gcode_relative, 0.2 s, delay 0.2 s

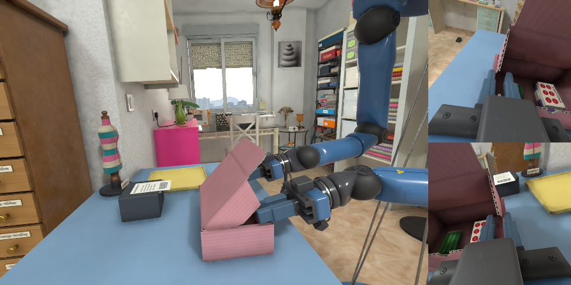R 571 -134 94, 98 -1 -19, -1 -100 -1, 18. L 572 74 93, 98 0 -20, 1 -100 2, 18. Base. Camera 697 441 325, -9 -98 -20, -99 10 -6

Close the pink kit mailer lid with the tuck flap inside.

T1 G91 G1 X-8.5 Y0.1 Z1.4
T2 G91 G1 X-8.4 Y-0.1 Z1.4
